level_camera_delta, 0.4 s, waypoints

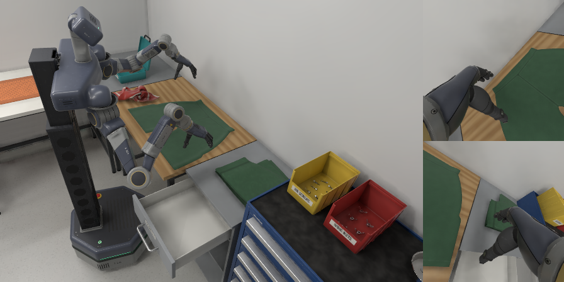R -1 876 1041, 0 100 0, 95 0 32, 96, tips 15 -12 123, 21 106 124, 4 106 125, -13 107 122, -28 104 102. L -95 790 1546, 0 100 0, -95 0 -32, 96, tips 15 12 123, 21 -106 124, 4 -106 125, -13 -107 122, -28 -104 102. Base. Camera 1857, 5 63 77, 100 -8 0

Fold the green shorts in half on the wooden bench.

R499499498500500500500 L499499498500500500500 B507507501
